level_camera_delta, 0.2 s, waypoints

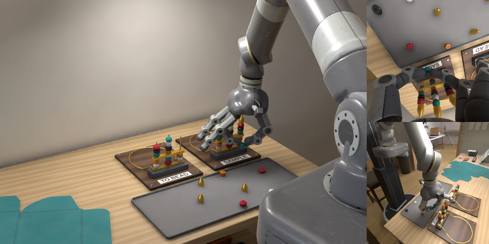R 187 705 1383, -5 100 0, -99 -5 -14, 9, tips 0 -18 158, 30 116 164, 0 14 160, -30 116 164. Camera 782, 1 42 91, 100 -3 0

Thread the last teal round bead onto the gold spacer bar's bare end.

R453475491499543500496t500502499i500500500m500499499r500500500
